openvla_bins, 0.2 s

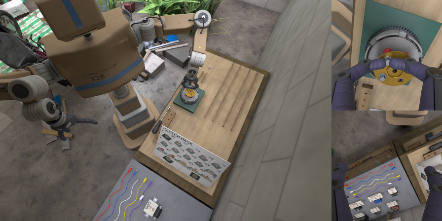R -385 89 724, 4 39 92, 87 -47 16, 126, tips 0 -74 146, 0 74 147. L 166 -159 1150, 3 39 92, 97 19 -11, 4, tips 0 12 130, 0 -9 131. Base. Camera 1961, -4 -39 -92

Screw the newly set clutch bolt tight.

128 128 128 128 128 128 255 128 128 128 128 128 128 129 128 127 132 163 208 0 128 128 128 128 128 128 128 128 128
